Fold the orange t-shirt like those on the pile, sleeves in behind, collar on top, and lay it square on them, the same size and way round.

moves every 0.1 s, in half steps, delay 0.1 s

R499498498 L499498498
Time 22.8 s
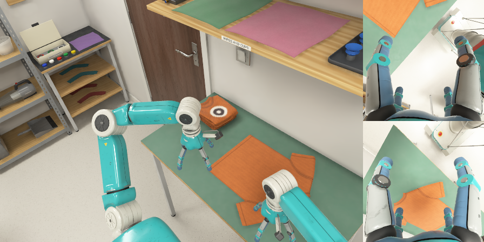C543 R542725358500600500441500580126t500427623i572500623m500572623r428500623e568685291 L486701415500600500559500419126t500573623i573500623m500427623r427500623e416664429

hold
Re500498500 Le498496501
R497498499e502492499 L497498499e497490502
R497500499e502488499 L497500499e497484502
Re502486499 Le497480502
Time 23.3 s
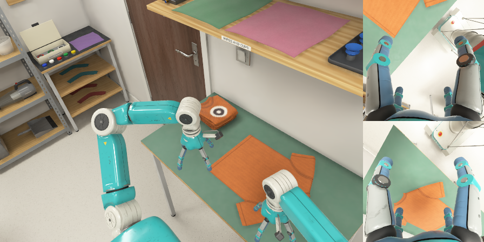C543 R542725358500600500441500580126t500427623i572500623m500572623r428500623e568683291 L486701415500600500559500419126t500573623i573500623m500427623r427500623e416661429

Re503486498 Le497476502
Re503482498 Le496472505
Re503480498 Le496468505
Re503478498 Le498466504
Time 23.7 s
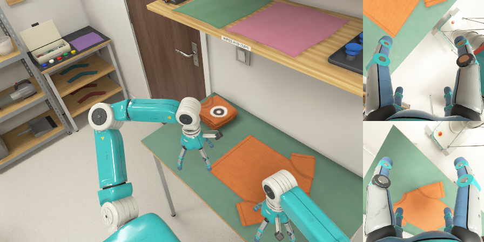C543 R542725358500600500441500580126t500427623i572500623m500572623r428500623e569679291 L486701415500600500559500420126t500573623i573500623m500427623r427500623e415656430

Re503478498 Le498466504
Re502478499 Le498466504
Re502478499 L496498498e498466504
Re502478499 Le499466503
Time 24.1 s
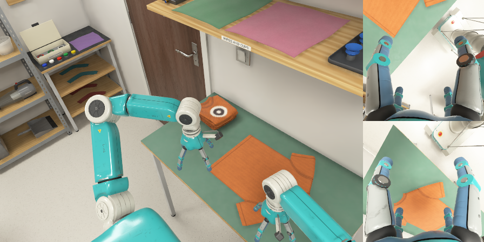C543 R542725358500600500441500580126t500427623i572500623m500572623r428500623e569674291 L486701415500600500559500420126t500573623i573500623m500427623r427500623e415648430

Re502480499 Le500468504
Re502482499 Le502472503
R499496498e502482499 L499496498e502474503
Re502486499 Le502478503
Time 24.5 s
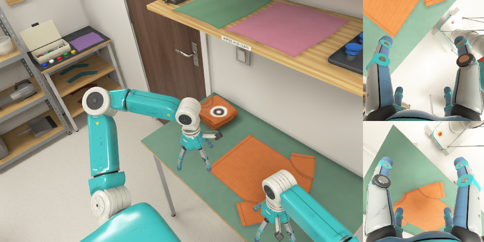C543 R542725358500600500441500580126t500427623i572500623m500572623r428500623e569670291 L486701415500600500559500420126t500573623i573500623m500427623r427500623e415642431

hold
Re500494500 L497496499e501490502
R499494498 Le500492500
hold
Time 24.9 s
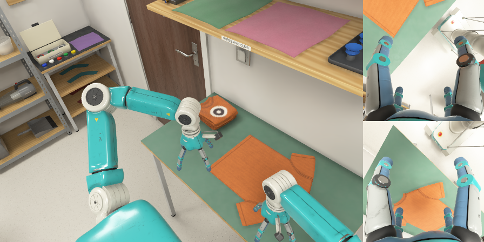C543 R542725358500600500441500580126t500427623i572500623m500572623r428500623e569668291 L486701415501600500559500420126t500573623i573500623m500427623r427500623e416639431

R499498498
hold
hold
L499496498
E495508
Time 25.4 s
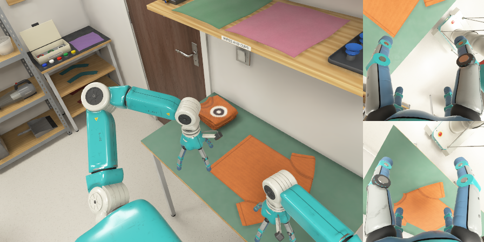C543 R542725358500600500441500580126t500427623i572500623m500572623r428500623e569668291 L486701415500600500559500420126t500573623i573500623m500427623r427500623e415639431

E482532
E463565
E446596
E435614
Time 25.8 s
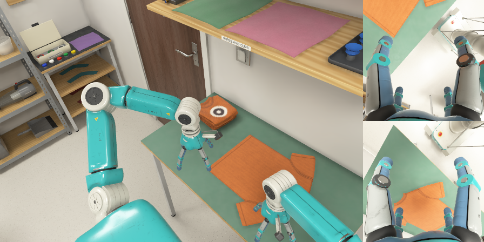C543 R542725358500600500441500580126t500427623i572500623m500572623r428500623e569668291 L486701415501600500559500420126t500573623i573500623m500427623r427500623e416639431

E436613
E448592
E467558
hold
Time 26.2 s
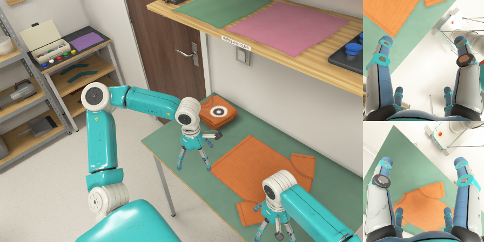C543 R542725358500600500441500580126t500427623i572500623m500572623r428500623e569668291 L486701415500600500559500420126t500573623i573500623m500427623r427500623e416639431

hold
hold
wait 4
Li504500498r496500498
Li511500494r489500494
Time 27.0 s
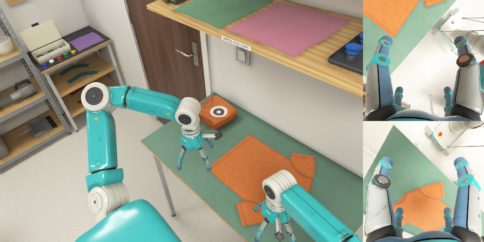C543 R542725358500600500441500580126t500427623i572500623m500572623r428500623e569668291 L486701415500600500559500420126t500573623i573500623m500427623r427500623e416639431

Li516500491r484500491
Li519500488r481500488
hold
Li510500493r490500493
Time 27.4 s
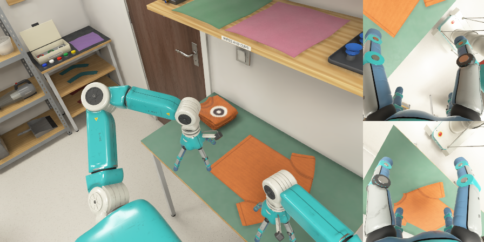C543 R542725358500600500441500580126t500427623i572500623m500572623r428500623e569668291 L486701415500600500559500420126t500573623i591500612m500427623r409500612e416639431

hold
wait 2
Ri504500498r496500498
Ri512500494r488500494
Ri512500494r488500494
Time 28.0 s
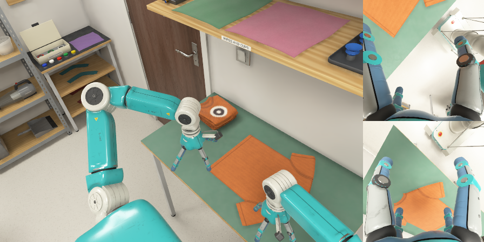C543 R542725358500600500441500580126t500427623i573500623m500572623r427500623e569668291 L486701415500600500559500420126t500573623i596500608m500427623r404500608e416639431

Ri519500488r481500488
Ri516500489r484500489
Ri511500492r489500492
Ri506500495r494500495
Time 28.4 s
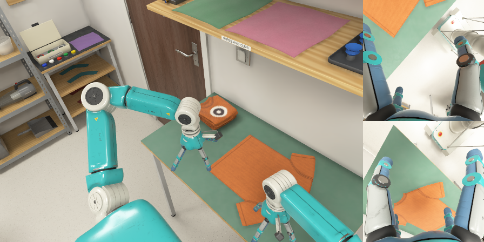C543 R542725358500600500441500580126t500427623i593500611m500572623r407500611e569668291 L486701415500600500559500420126t500573623i596500608m500427623r404500608e416639431

Ri502500498r498500498
hold
B500500505
Ri502500498r498500498 B500500512
B500500523
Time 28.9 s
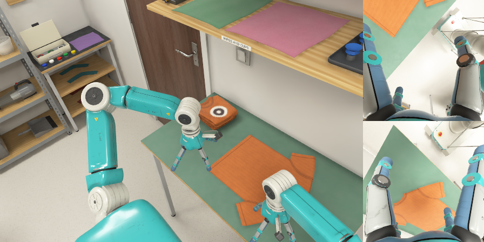C543 R542725358500600500440500580126t500427623i594500610m500572623r406500610e570668292 L486701415500600500560500420126t500573623i596500608m500427623r404500608e414639431

R496496499 B500501533
L496498499 B500502541
R499498502 B500503548
L499498502 B500504555
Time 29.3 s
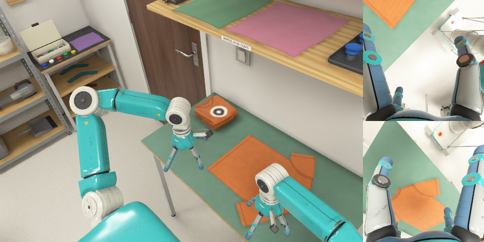C543 R537725366500600501432500574126t500427623i595500610m500572623r405500610e572668305 L475701417501600501568500426126t500573623i596500608m500427623r404500608e401639425

B500506561
B500508566
L499498499 B500510571
R498498501 B501512575
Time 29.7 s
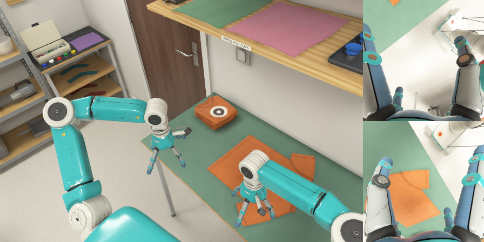C543 R526725380500600500420500560126t500427623i595500610m500572623r405500610e571668327 L456701419500600501580500440126t500573623i596500608m500427623r404500608e381639412

B501515578
B501517577
B502520579
B503522581
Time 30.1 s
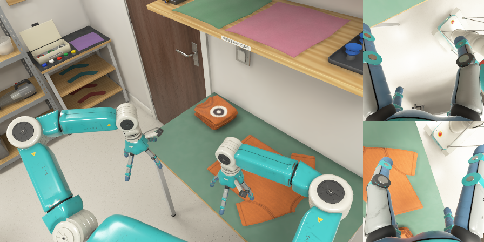C543 R512725393500600500409500542126t500427623i595500610m500572623r405500610e567668347 L435701416500600501591500458126t500573623i596500608m500427623r404500608e365639397

L496498501 B504525576
B505528568
B505530564
B504533552
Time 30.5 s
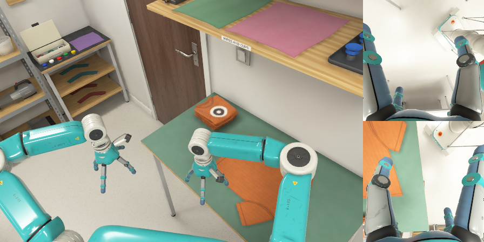C543 R490725405500600500401500517126t500427623i595500610m500572623r405500610e556668375 L409701407500600501599500483126t500573623i596500608m500427623r404500608e347639370

B503535545
B503537547
B502539541
L500498502 B502541525
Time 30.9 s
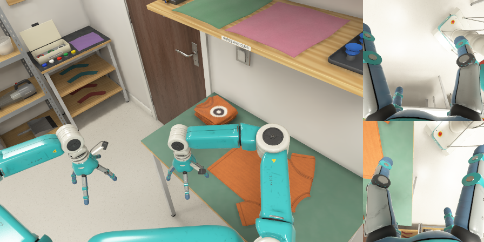C543 R473725411500600500400500498126t500427623i595500610m500572623r405500610e543668395 L393701398500600501600500502126t500573623i596500608m500427623r404500608e339639350

B501542523
B501544515
B500545507
L500498498 B500546502
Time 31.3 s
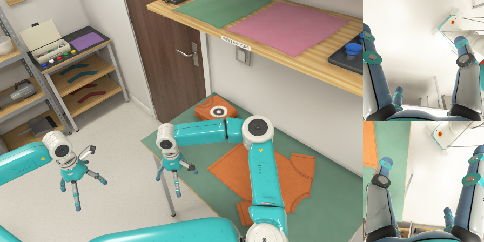C543 R464725414500600500401500489126t500427623i595500610m500572623r405500610e536668404 L386701394500600501599500511126t500573623i596500608m500427623r404500608e337639341

R502496496 B505546499
B517546497
B532546486
R501502510 B544545481
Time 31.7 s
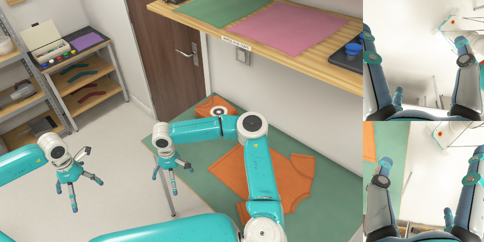C543 R460724418500600501401500486126t500427623i595500610m500572623r405500610e532668415 L383700396500600501599500514126t500573623i596500608m500427623r404500608e335639345

B552543479
B557542478
B557541478
L503496496 B555541477
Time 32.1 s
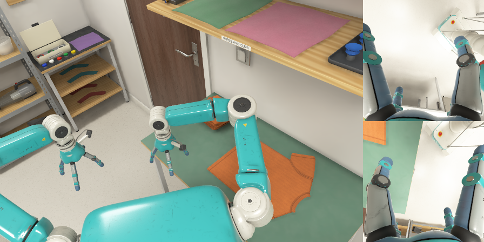C543 R456725443500600500401500485126t500427623i595500610m500572623r405500610e528668438 L379701420500600501599500515126t500573623i596500608m500427623r404500608e332639368

L502498500 B548540477
B538539477
B525539477
B510539476
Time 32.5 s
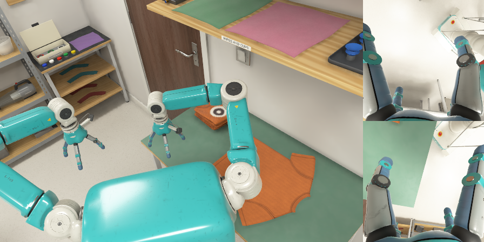C543 R453725462500600500401500485126t500427623i595500610m500572623r405500610e526668455 L377701439500600500599500515126t500573623i596500608m500427623r404500608e329639384

R503496492 B503539470
B501538475
B502537473
L498500502 B503536458
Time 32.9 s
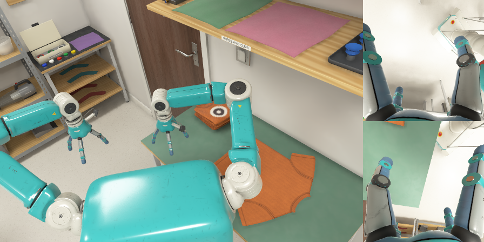C543 R458725463500600500400500490126t500427623i595500610m500572623r405500610e530668452 L380701444500600501600500510126t500573623i596500608m500427623r404500608e330639393

R502496498 B504535444
B505534436
L502498502 B507532429
B508530416
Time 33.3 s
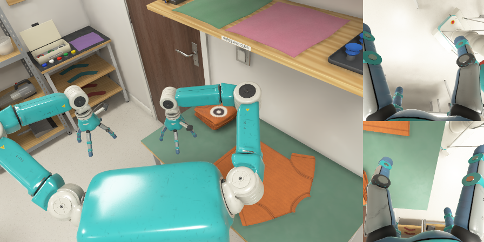C543 R469725464500600501400500502126t500427623i595500610m500572623r405500610e540668444 L389701454500600501600500498126t500573623i596500608m500427623r404500608e334639411

R502498500 B509528404
R506498497 L504496498500502500500 B509525402
B510522402
B511519402
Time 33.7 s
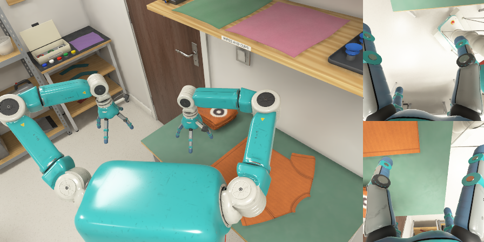C543 R490725461500600500403500524126t500427623i595500610m500572623r405500610e555668424 L410701469500600501597500475126t500573623i596500608m500427623r404500608e347639440

B512516402
R503498501500502500500 L503498501 B512514401
L502498499 B512511406
B513507414
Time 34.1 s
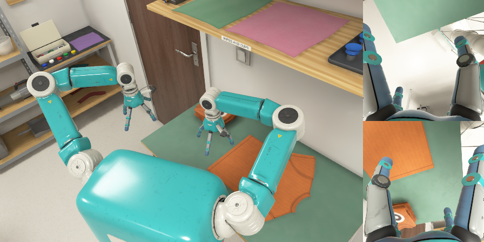C543 R511725453500600500412500547126t500427623i595500610m500572623r405500610e565668402 L435701481500600501588500453126t500573623i596500608m500427623r404500608e368639468

B513505421
B513503427
L499498498 B512501436
B510499447
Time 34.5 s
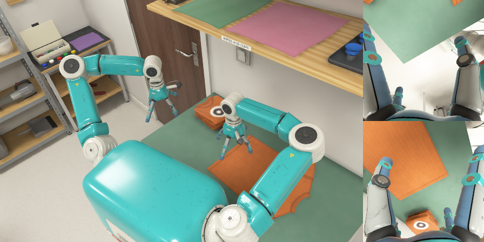C543 R527725443500600501424500565126t500427623i595500610m500572623r405500610e570668383 L459701486500600500576500435126t500573623i596500608m500427623r404500608e389639487

B509497457
B507495468
R499498501500498500500 L499498501500498500500 B505494479
B503493491
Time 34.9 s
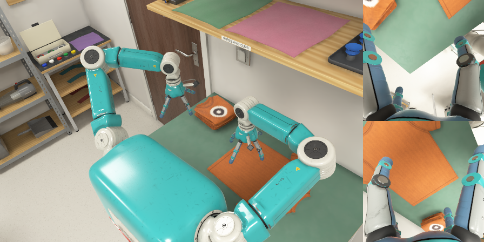C543 R536725437500600500432500573126t500427623i595500610m500572623r405500610e571668373 L474701487500600500568500427126t500573623i596500608m500427623r404500608e402639495

L493496496
hold
L499496499
hold
